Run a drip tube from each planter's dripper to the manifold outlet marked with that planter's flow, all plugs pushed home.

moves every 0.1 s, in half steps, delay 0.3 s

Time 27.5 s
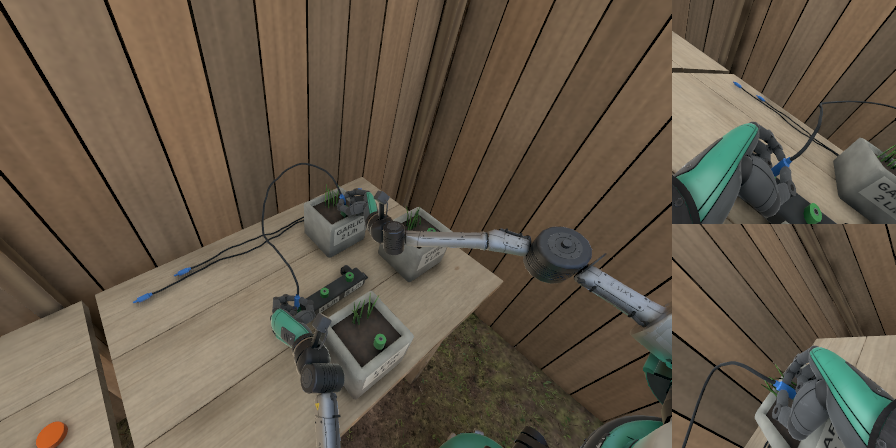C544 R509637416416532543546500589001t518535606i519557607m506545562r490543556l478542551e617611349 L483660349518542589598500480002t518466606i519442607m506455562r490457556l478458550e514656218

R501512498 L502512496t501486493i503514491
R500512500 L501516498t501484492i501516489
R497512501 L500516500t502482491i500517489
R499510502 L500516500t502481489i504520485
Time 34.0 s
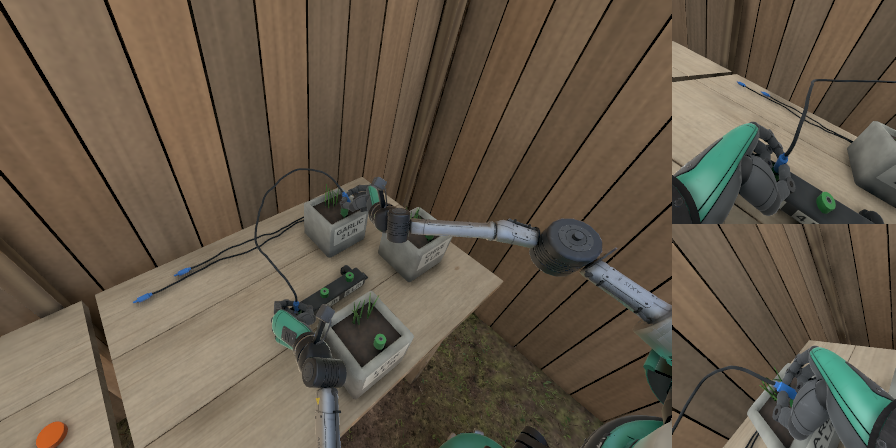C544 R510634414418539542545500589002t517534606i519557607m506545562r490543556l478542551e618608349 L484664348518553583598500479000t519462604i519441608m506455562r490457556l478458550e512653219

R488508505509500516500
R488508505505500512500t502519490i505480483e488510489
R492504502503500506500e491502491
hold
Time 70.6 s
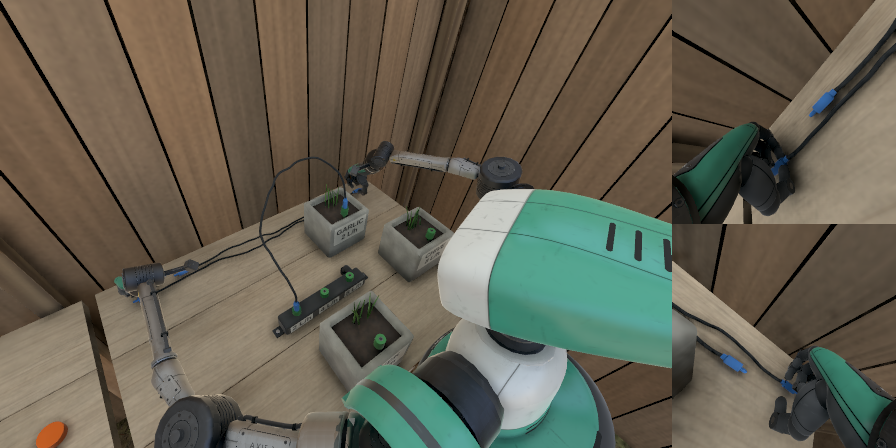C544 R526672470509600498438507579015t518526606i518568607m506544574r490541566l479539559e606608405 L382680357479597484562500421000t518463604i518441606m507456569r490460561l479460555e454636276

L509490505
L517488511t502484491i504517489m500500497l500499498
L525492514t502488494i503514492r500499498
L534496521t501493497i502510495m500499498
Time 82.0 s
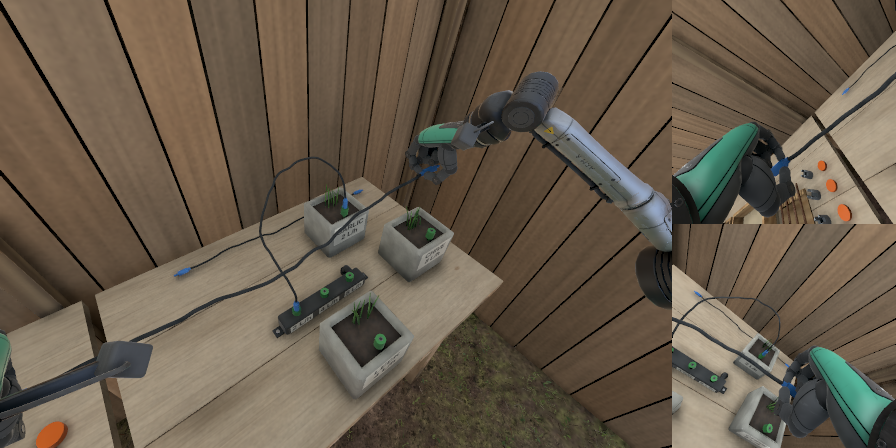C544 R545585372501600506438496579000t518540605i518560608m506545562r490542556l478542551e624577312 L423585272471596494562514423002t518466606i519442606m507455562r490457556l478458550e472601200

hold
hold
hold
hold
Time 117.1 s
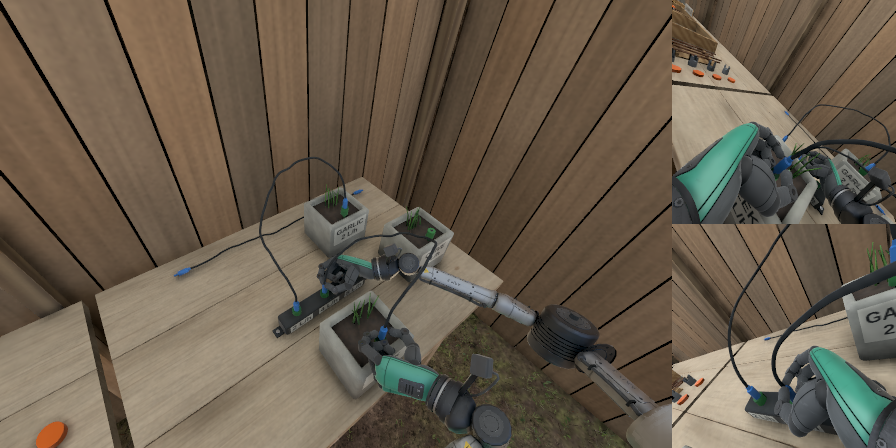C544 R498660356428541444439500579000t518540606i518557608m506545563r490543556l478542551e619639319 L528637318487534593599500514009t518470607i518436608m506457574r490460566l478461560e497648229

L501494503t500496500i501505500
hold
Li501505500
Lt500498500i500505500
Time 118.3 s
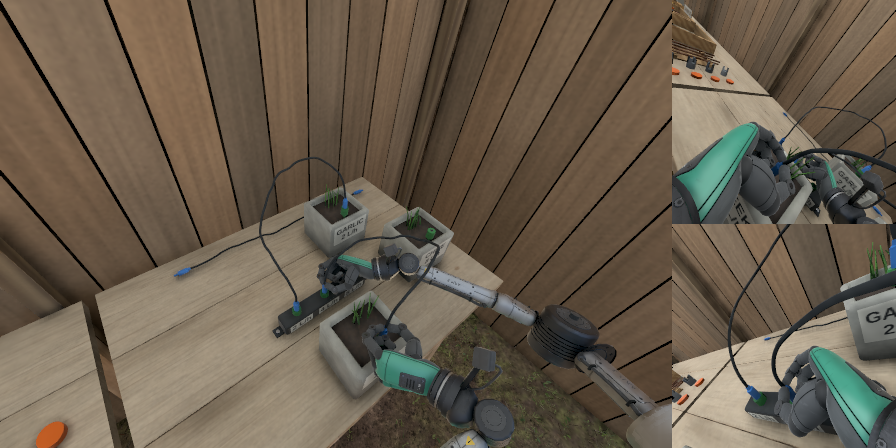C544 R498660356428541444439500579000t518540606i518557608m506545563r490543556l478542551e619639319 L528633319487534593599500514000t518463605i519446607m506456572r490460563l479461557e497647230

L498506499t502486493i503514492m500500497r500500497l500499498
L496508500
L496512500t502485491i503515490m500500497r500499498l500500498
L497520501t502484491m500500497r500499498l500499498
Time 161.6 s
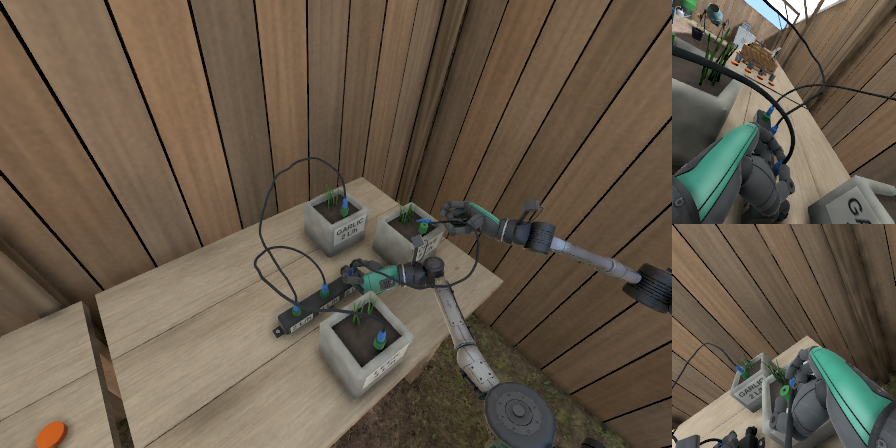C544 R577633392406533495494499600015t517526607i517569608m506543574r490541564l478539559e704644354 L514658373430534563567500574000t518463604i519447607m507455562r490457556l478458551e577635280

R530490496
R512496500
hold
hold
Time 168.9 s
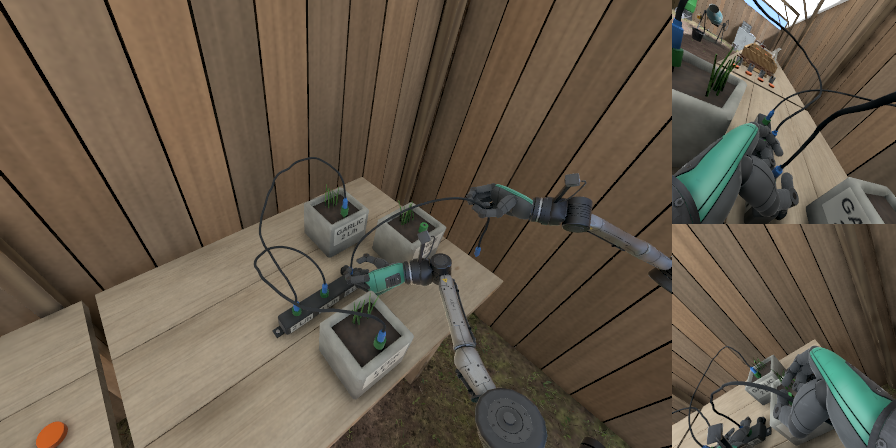C544 R585615389408533480478499598000t517535606i519556608m506543574r490540566l479539560e711632356 L518653372431534563567500574014t517474607i517432608m506457574r490460566l478461559e571635276

R469466490500482500500t500501501 L576468494502514501500
R466472491500484500500t500501501 L582468493504518502500
R464474491500486500500 L583468491504522502500
R460480489500488500500 L583472491504528502500e484518480
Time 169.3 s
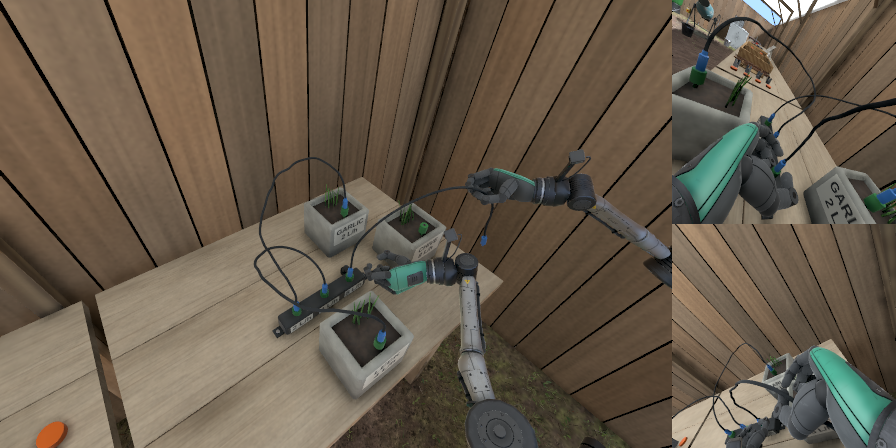C544 R580605387412534467465500594000t518537606i519556608m506543574r490540566l479539559e703628358 L533646370435533569573500569014t517473607i517433608m506457574r490460566l479461560e567636272

R457484490500488500500 L583472491505532503500e487526477
R456486489500488500500 L584472492505534503500
R458482489500488500500 L584472493505534503500
R462486490500490500500 L574478502505532503500
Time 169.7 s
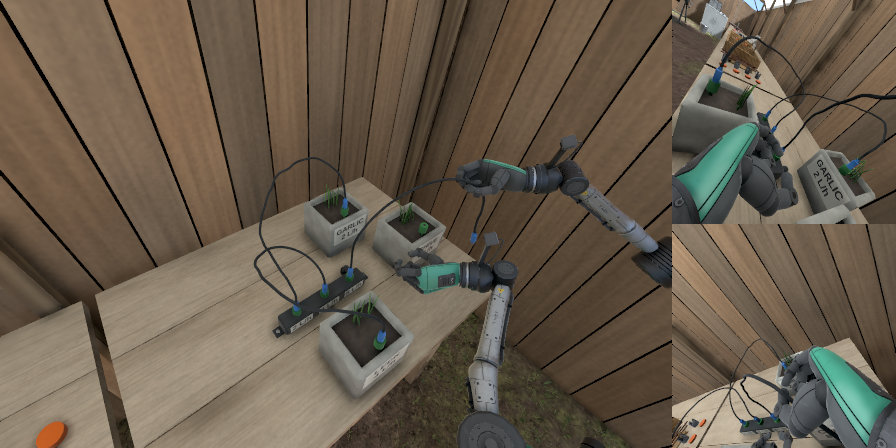C544 R571600385417534457454500589000t518538606i519556608m506544574r490540566l479539560e692625359 L554639368452530582586499551014t517473607i517433608m506457574r490460566l479461560e563640268

R468488492500492500500 L564484512504528502500
R480494496500494500500 L554488525504524502500e505494507
R494496499500498500500 L549492536504522502500e507492513
L540494536504520502500e509494512
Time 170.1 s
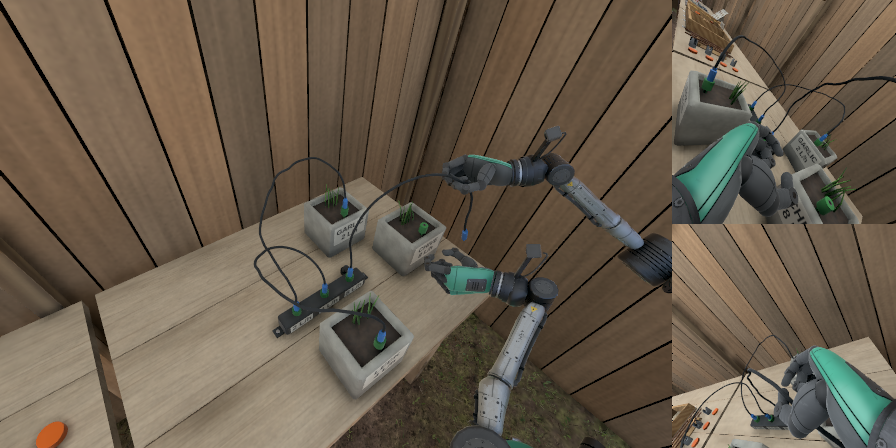C544 R563597383420534450447500585000t518538606i519556608m506544574r490540566l479539560e683623357 L569634368469527591595499532014t517473607i517433608m506457574r490460566l479461560e562642266

L532496529502516501500
L516494516502510501500
L505498503500504500500
L500500500
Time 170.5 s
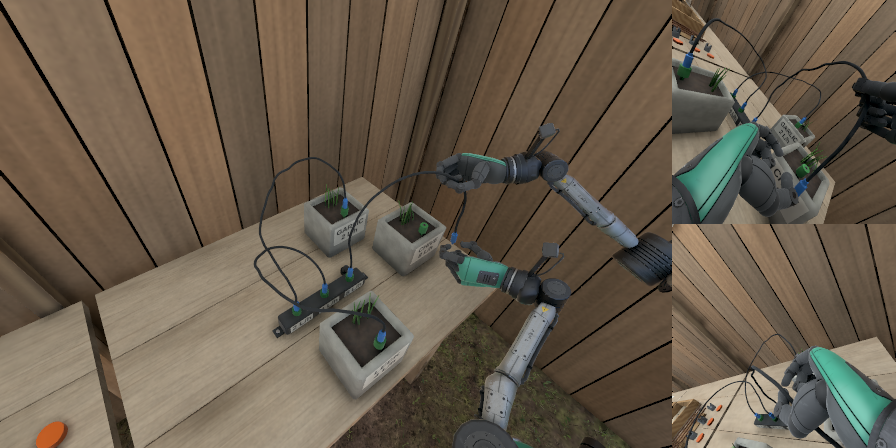C544 R562596382421534449446500584000t518538606i519556608m506544574r490540566l479539560e681622357 L581632376485524596599500516014t517473607i517433608m506457574r490460566l479461560e564640269

hold
hold
hold
R501498498
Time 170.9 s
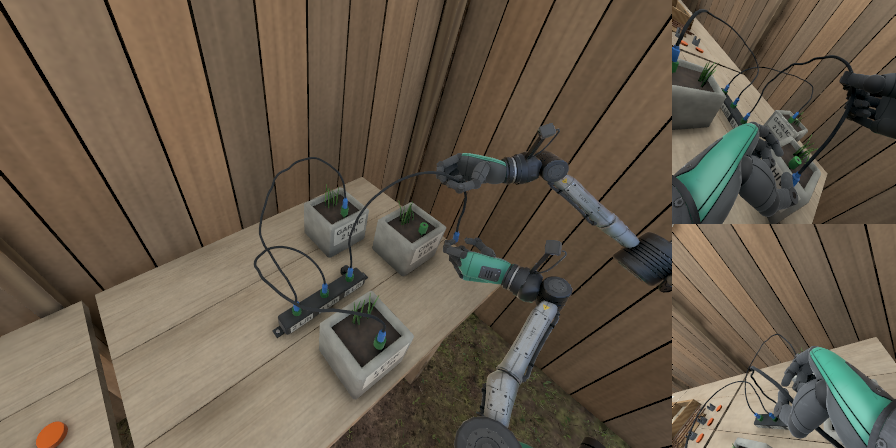C544 R562596382421534449446500584000t518538606i519556608m506544574r490540566l479539560e681622357 L581632377487524596599500514014t517473607i517433608m506457574r490460566l479461560e564640269

R503496499
hold
hold
R501500498
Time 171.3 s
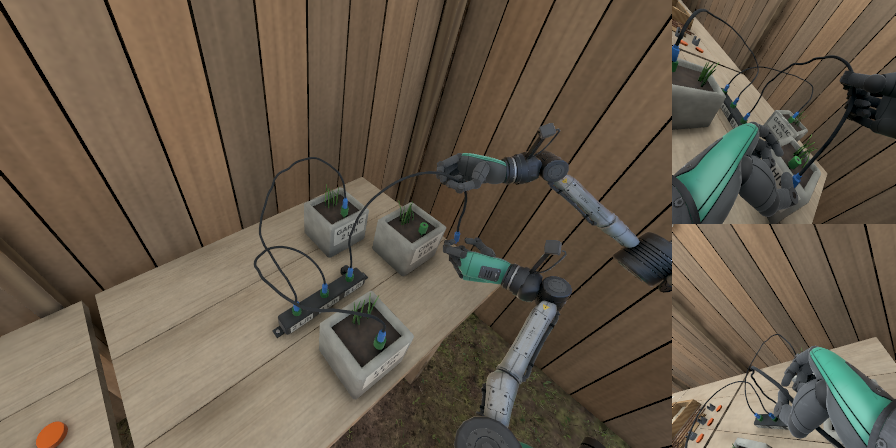C544 R562596382421534449446500584000t518538606i519556608m506544574r490540566l479539560e682622357 L582632377487524596599500514014t517473607i517433608m506457574r490460566l479461560e564640269

hold
hold
hold
L506506506504500493500
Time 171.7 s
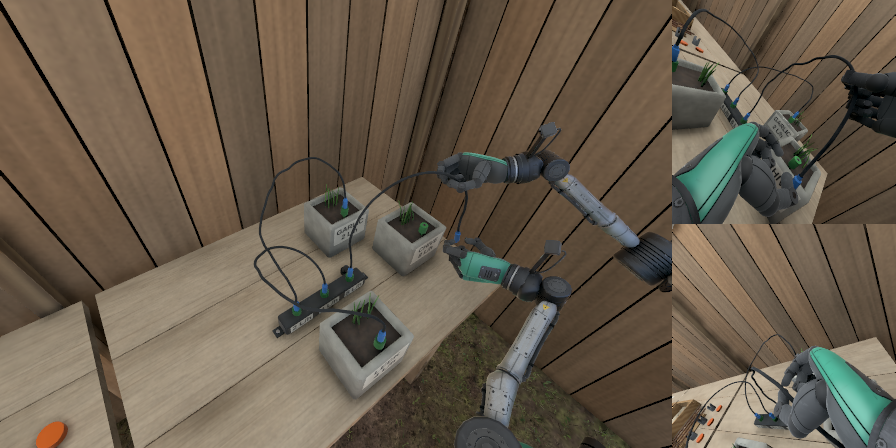C544 R562596382421534449446500584000t518538606i519556608m506544574r490540566l479539560e682622357 L582632377487524596599500514014t517473607i517433608m506457574r490460566l479461560e564640269

L509514512509500484500
L513522518510498478500
L513522521510498478500
L510516524509500484500
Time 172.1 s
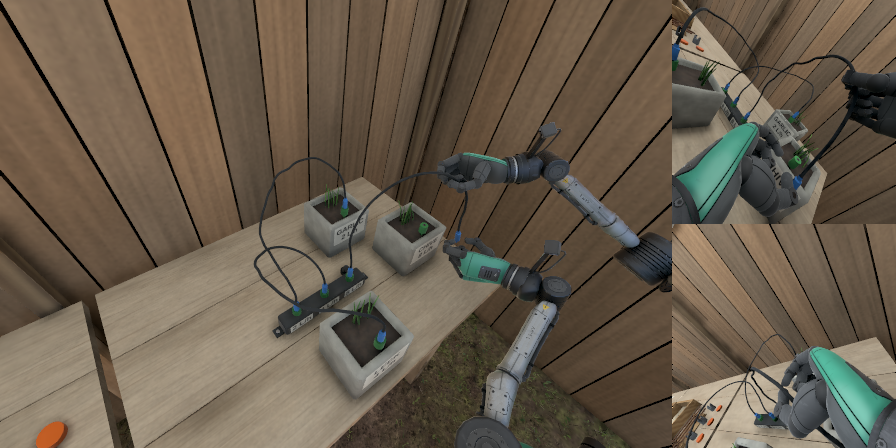C544 R562596382421534449446500584000t518538606i519556608m506544574r490540566l479539560e682622357 L582633378488523597599496514014t517473607i517433608m506457574r490460566l479461560e566642269

L503510527506500489500
L500504530e514490517
L497500526
L499498515
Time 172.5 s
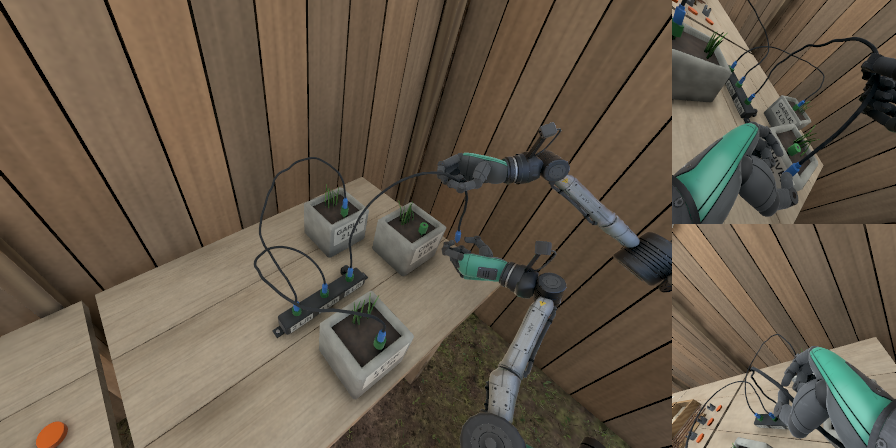C544 R562596382421534449446500584000t518538606i519556608m506544574r490540566l479539560e682622357 L585637383490518598597481514014t517473607i517433608m506457574r490460566l479461560e571645272

hold
hold
Lt500498500i500503500
Lt501495500i501505500
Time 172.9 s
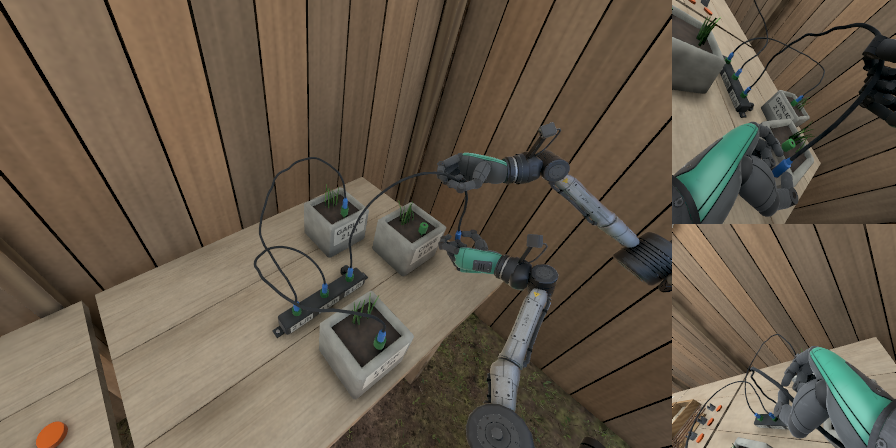C544 R562596382421534449446500584000t518538606i519556608m506544574r490540566l479539560e682622357 L584638388490518598597480514014t517473607i517433608m506457574r490460566l479461560e572643274

Li501505500
Lt500497500i500505500
Li500505500
Lt500499500i501505500
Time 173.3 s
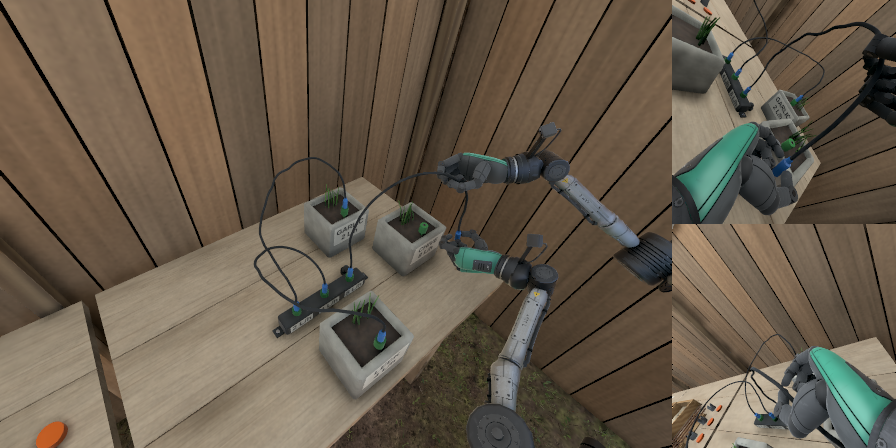C544 R562596382421534449446500584000t518538606i519556608m506544574r490540566l479539560e682622357 L584638388490518598597480514008t518469607i518437608m506457574r490460566l479461560e572643274

Lt500498500i501505500
Lt500500499i500501499
Lt501493495i501507495m500500499r500500498l500500499
Lt502484491i503514490m500500497r500500497l500500497
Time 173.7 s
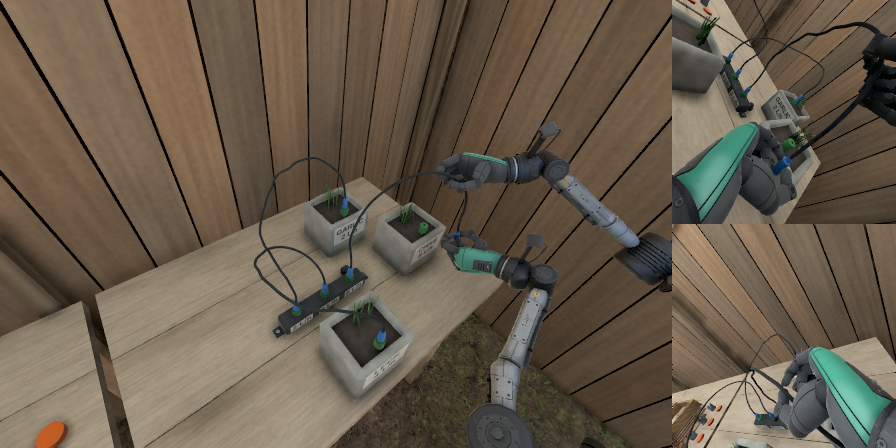C544 R562596382421534449446500584000t518538606i519556608m506544574r490540566l479539560e682622357 L584638388490518598597480514004t517468607i519442608m506457574r490460566l479461560e572643274

Lt503479488i504518487r500500497
Lt502481490i504517489m500500497r500500497l501500497
Lt502481490i504518489m500500497r500500497
Lm500500497r500500497l501499498
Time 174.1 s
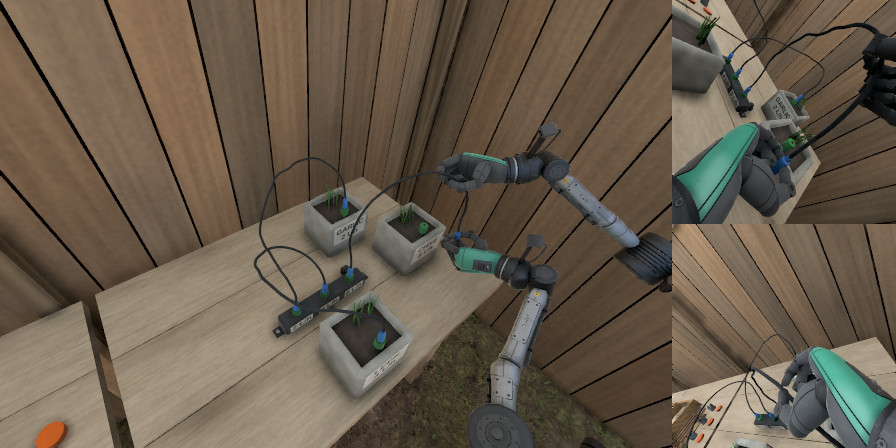C544 R562596382421534449446500584000t518538606i519556608m506544574r490540566l479539560e682622357 L584638388490518598597480514000t518465604i519443606m506457571r490460563l479461557e572643274

Lm500500497r500500497l500499498
hold
Lt503481489i504519488m500500497r500499497l500500498
R499498502t500494500i499505500 L495492504499498502500
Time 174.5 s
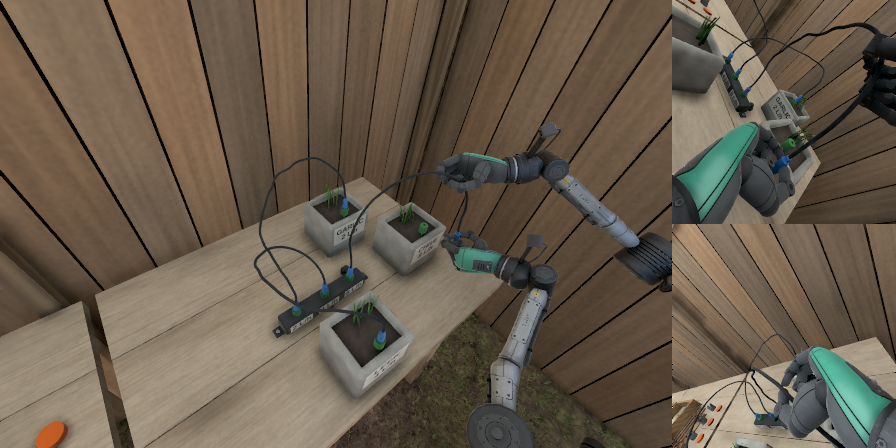C544 R562596382421534449446500584000t518538606i519556608m506544574r490540566l479539560e682622357 L584638388490518598597480514000t517465605i519443607m506456568r490460560l479460554e572643274

R495500504t499489500i498511500 L490480510494494506500m500500497l500499498
R493500508t499485501i498515500 L482472515491490509500m500499498r499499498
R491502511t498484502i498517499 L479472518491488509500e516462525
R487502516t497484506i498515505 L478474520491488509500e513454523
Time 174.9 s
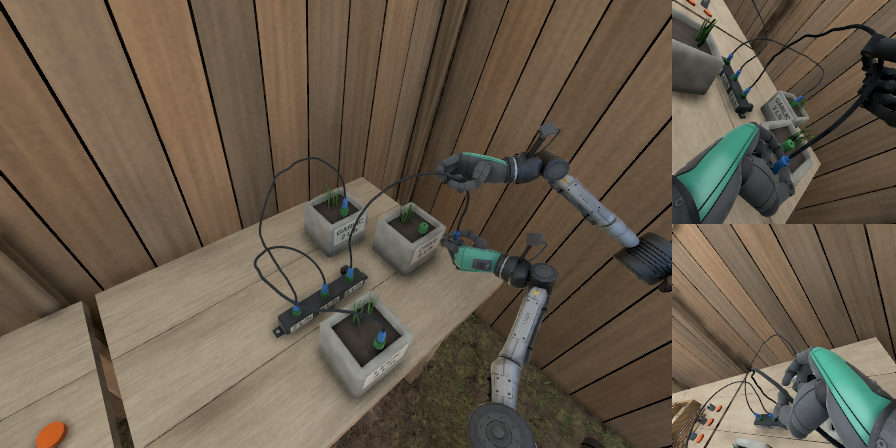C544 R561596383421534449446500584009t517530606i518565608m506544574r490540566l479539560e681622357 L583635389486520597597483517000t517465605i519443607m506456564r490459557l479459552e573641275

R483502518 L474478522491488509500e513450523
R481504522i499504504 L469486524492490507500e513452521
R481504522 L468492526492492507500e517456519
R484504521t501500500 L467498527492492507500e524460518
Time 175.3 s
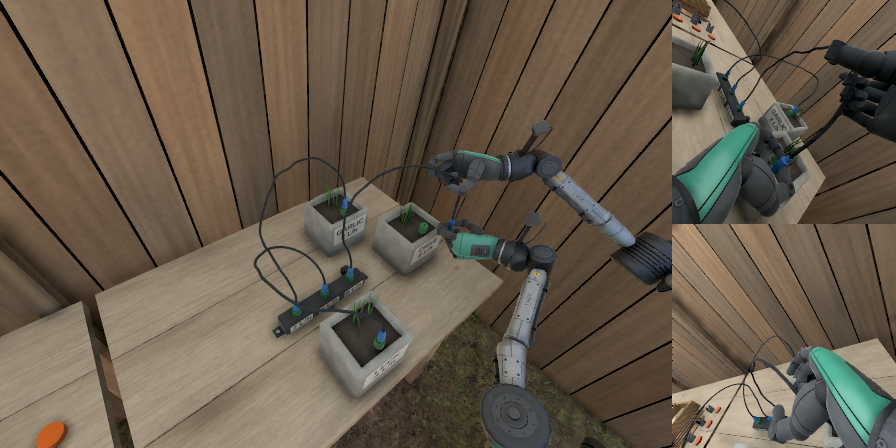C544 R558597387421534449446500584036t514512612i515582613m506544574r490540566l479539560e677621356 L577630394476525594596491527000t517465605i519443607m506456563r490458556l478459551e576632281

R486502517 L467500527493492505500e532468520
R490500515 L469500524493492505500
R492500510 L473504520494494503500
R495502504 L482512513496496503500
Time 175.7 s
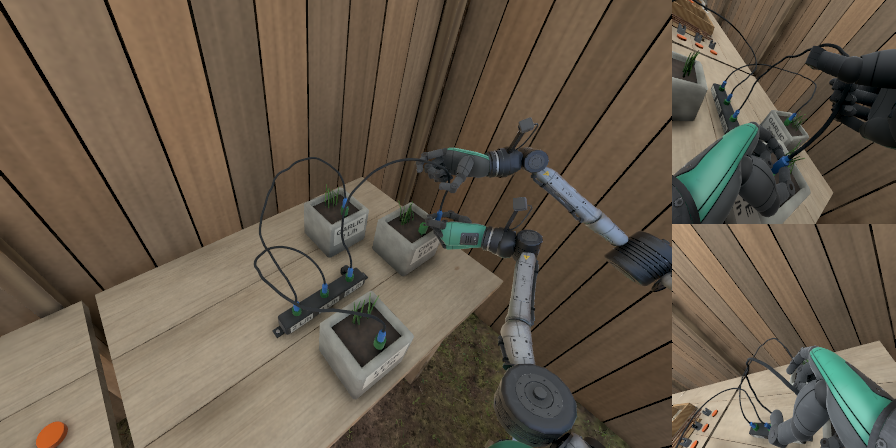C544 R555598391421534449446500584036t515512613i515582614m506544574r490540566l479539560e672619354 L570630399470529591595497532000t517465605i519443607m506456563r490458556l478459551e582624285

L493518505
R510500508 L499518502
R527498517 L500510500
R542498528
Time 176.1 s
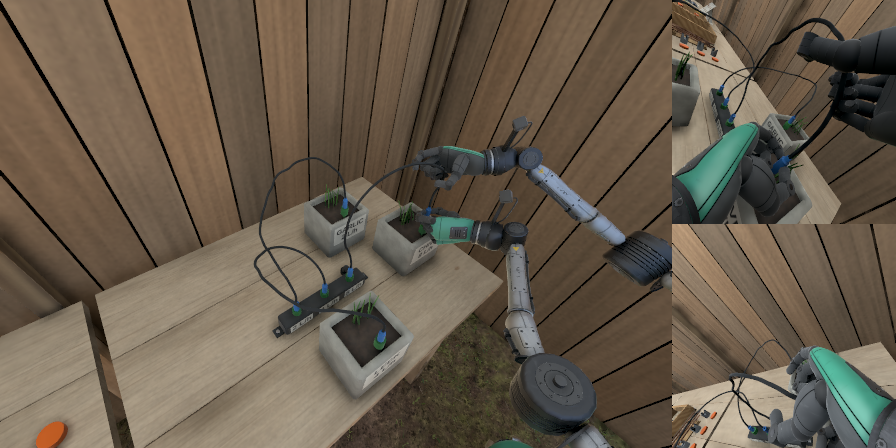C544 R554598392421534449446500584036t515512613i515582614m506544574r490540566l479539560e670618354 L566633402466531589594499535000t517465605i519443607m506456563r490458556l478459551e587623287

R549500531
R552500531
R552498531
R553494529
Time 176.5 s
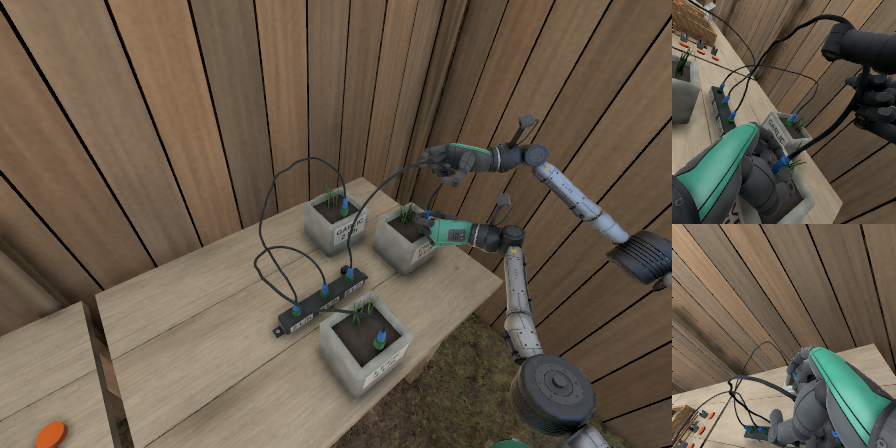C544 R562598398421534449446500584036t515512613i515582614m506544574r490540566l479539560e675619355 L566634402466530589594500535000t517465605i519443607m506456563r490458556l478459551e588624287

R554492527
R564484524t501505494i501495494
R578476520
R587468520i501496496
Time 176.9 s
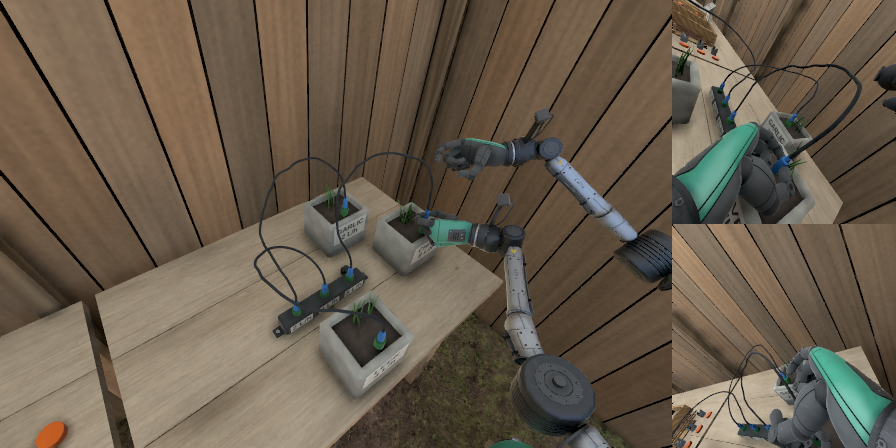C544 R573597404421534449446500584036t515512613i515582614m506544574r490540566l479539560e681620357 L565634402466531589594499535000t517465605i519443607m506456563r490458556l478459551e588624287

R588466519t500503498i500497499
R578470516t500503499m500500499r500500499l500500499
R559478512t500501500m500500501
R537486507t500501500i500498499m501500500
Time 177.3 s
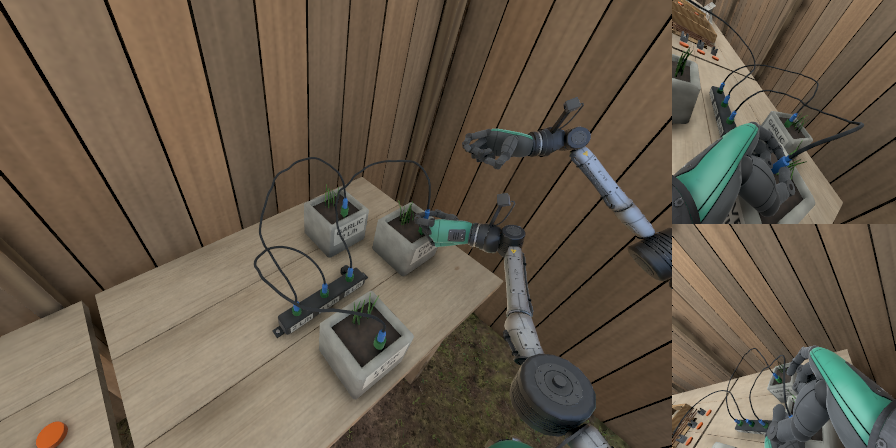C544 R591591409421534449446500584028t516517606i516576608m506544574r490540566l479539560e693619359 L566634402466531589594500535000t517465605i519443607m506456563r490458556l478459551e588624287

R515492501i500499500m500500501l501500500
Rr500500501
hold
hold
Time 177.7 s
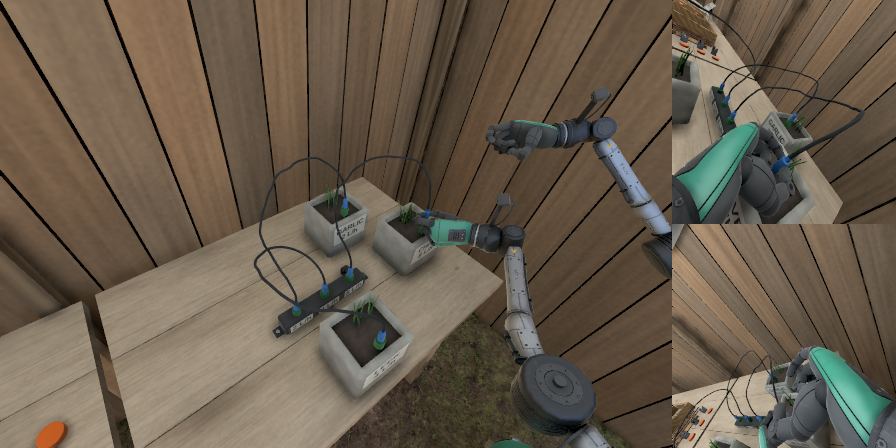C544 R600588410421534449446500584024t516519606i516574607m506544574r490540565l479539559e697618359 L565634402466531589594500535000t517465605i519443607m506456563r490458556l478459551e588624287

hold
hold
hold
hold
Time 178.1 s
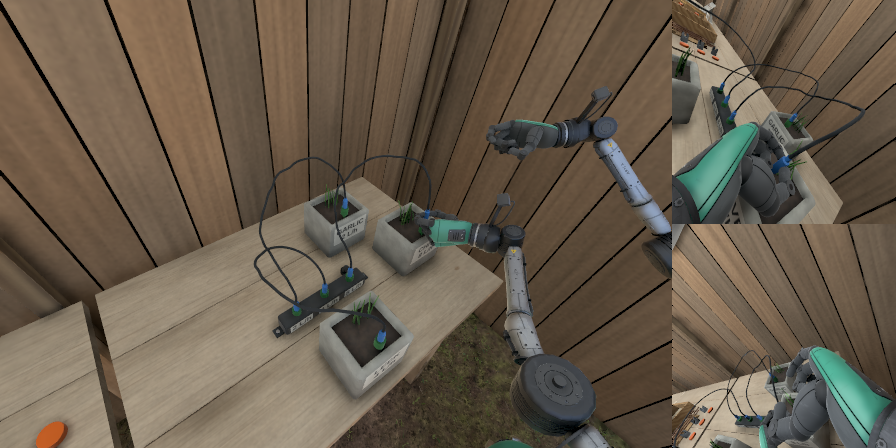C544 R600588410421534449446500584024t516519606i516574608m506544575r490540566l479539559e697618359 L565634402466531589594499535000t517465605i519443607m506456563r490458556l478459551e588624287

hold
hold
hold
hold
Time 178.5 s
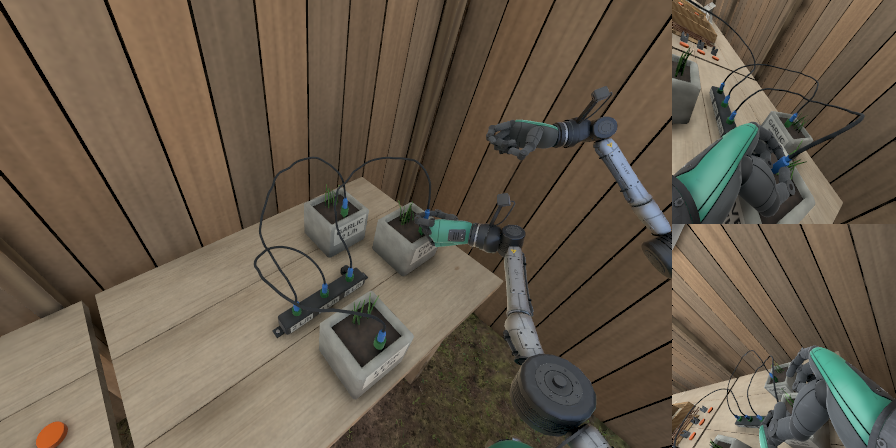C544 R600588410421534449446500584024t516519606i516574608m506544575r490540566l479539559e697618359 L565634402466531589594499535000t517465605i519443607m506456563r490458556l478459551e588624287

L501502498
L501506498
L499510497
L499510497497500501500
L500506496490500497500
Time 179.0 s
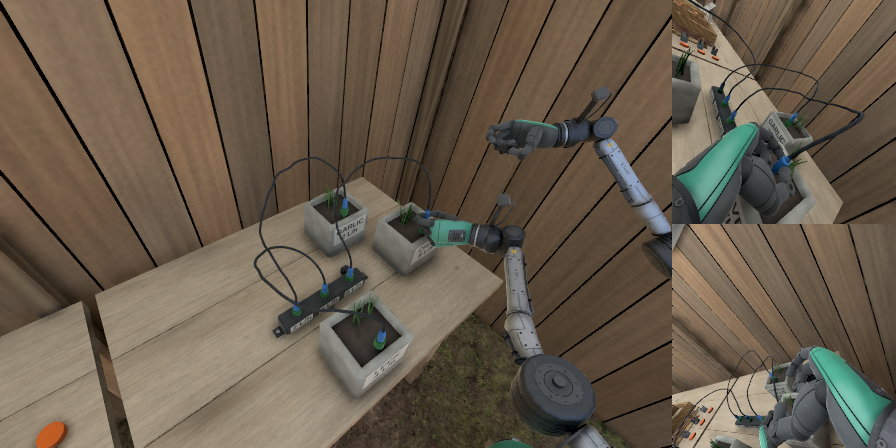C544 R600588410421534449446500584024t516519606i516574608m506544575r490540566l479539559e697618359 L566635402466531589594499535000t517465605i519443607m506456563r490458556l478459551e588624287

L501504494483498493500
R500500500 L501504494481498494500
L501508494481500494500e504484505
L502510496e501486503
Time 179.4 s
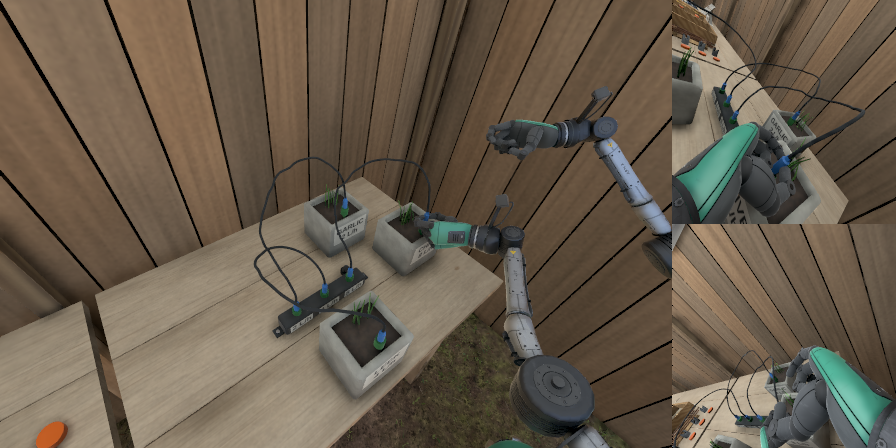C544 R600588410421534449446500584024t516519606i516574608m506544575r490540566l479539559e697618359 L566636401467537587593500536000t518465605i519443607m506456563r490458556l478459551e588624287

L503510499495500497500e502492501
L503512499t502481489i504519486m500499499r500499500
hold
hold
